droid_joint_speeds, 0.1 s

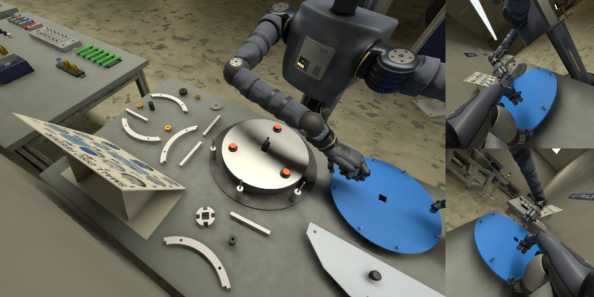R joints 79 -14 -94 82 100 -33 -25, 287 334 74, -12 32 -94, -33 88 34, 58, tips 15 10 124, 23 83 125, 7 83 125, -10 40 66, -21 39 59. L joints 78 111 -101 69 150 -104 -125, 187 595 74, 7 -34 -94, -19 92 -34, 58, tips 15 -10 124, 23 -83 125, 6 -83 125, -10 -40 66, -21 -39 60. Torso joints 603. Base. Camera 812 346 641, -38 -47 -80, -79 61 1

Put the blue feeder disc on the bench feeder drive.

[-0.12, 0.02, 0.09, 0.00, -0.14, -0.10, 0.01, 0.40, 0.000, 0.000, 0.000, 0.000, 0.000, 0.000, 0.000, 0.000, 0.000, 0.000, 0.000, 0.000, 0.000, 0.000, 0.000, 0.00, -0.01, -0.04, -0.01, 0.03, 0.02, -0.01, 0.40, 0.000, 0.000, 0.000, 0.000, 0.000, 0.000, 0.000, 0.000, 0.000, 0.000, 0.000, 0.000, 0.000, 0.000, 0.000, 0.000, 0.000, 0.000, 0.00]
